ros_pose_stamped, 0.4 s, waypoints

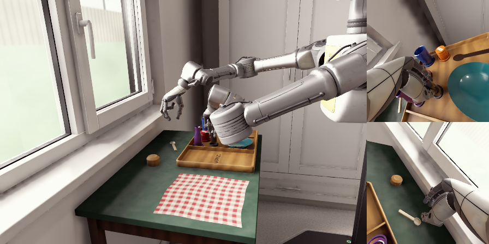R 753 -89 903, 0 0 -100, 89 46 0, 25, tips 15 30 134, 26 71 135, 6 71 135, -11 43 72. L 566 -118 818, 0 0 -100, -49 87 0, 20, tips 15 -32 134, 26 -69 135, 6 -68 136, -11 -47 60. Base. Camera 358 1071 1242, 27 -92 -29, -96 -27 -5
right_pose: {position: {x: 0.7530, y: -0.0891, z: 0.9027}, orientation: {x: -0.517, y: -0.856, z: 0.000, w: 0.002}}
right_gripper: {position: 0.0249}
right_thumb: {thumb_x: 0.0152, thumb_y: 0.0301, thumb_z: 0.1338}
right_index: {index_x: 0.0256, index_y: 0.0710, index_z: 0.1352}
right_middle: {middle_x: 0.0065, middle_y: 0.0713, middle_z: 0.1350}
right_ring: {ring_x: -0.0109, ring_y: 0.0435, ring_z: 0.0716}
left_pose: {position: {x: 0.5664, y: -0.1185, z: 0.8180}, orientation: {x: -0.256, y: 0.967, z: -0.002, w: 0.001}}
left_gripper: {position: 0.0203}
left_thumb: {thumb_x: 0.0155, thumb_y: -0.0319, thumb_z: 0.1343}
left_index: {index_x: 0.0257, index_y: -0.0686, index_z: 0.1354}
left_middle: {middle_x: 0.0064, middle_y: -0.0683, middle_z: 0.1356}
left_ring: {ring_x: -0.0106, ring_y: -0.0469, ring_z: 0.0602}
base: {forward: 0.0000, left: 0.0000, turn_left: 0.000}

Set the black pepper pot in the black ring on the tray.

right_pose: {position: {x: 0.7530, y: -0.0892, z: 0.9028}, orientation: {x: -0.517, y: -0.856, z: 0.001, w: 0.001}}
right_gripper: {position: 0.0253}
right_thumb: {thumb_x: 0.0150, thumb_y: 0.0305, thumb_z: 0.1340}
right_index: {index_x: 0.0260, index_y: 0.0713, index_z: 0.1350}
right_middle: {middle_x: 0.0065, middle_y: 0.0706, middle_z: 0.1348}
right_ring: {ring_x: -0.0109, ring_y: 0.0435, ring_z: 0.0719}
left_pose: {position: {x: 0.5673, y: -0.1170, z: 0.8180}, orientation: {x: -0.256, y: 0.967, z: -0.002, w: 0.001}}
left_gripper: {position: 0.0054}
left_thumb: {thumb_x: 0.0155, thumb_y: -0.0459, thumb_z: 0.1303}
left_index: {index_x: 0.0248, index_y: -0.0622, index_z: 0.1335}
left_middle: {middle_x: 0.0062, middle_y: -0.0609, middle_z: 0.1327}
left_ring: {ring_x: -0.0106, ring_y: -0.0463, ring_z: 0.0604}
base: {forward: 0.0000, left: 0.0002, turn_left: 0.001}
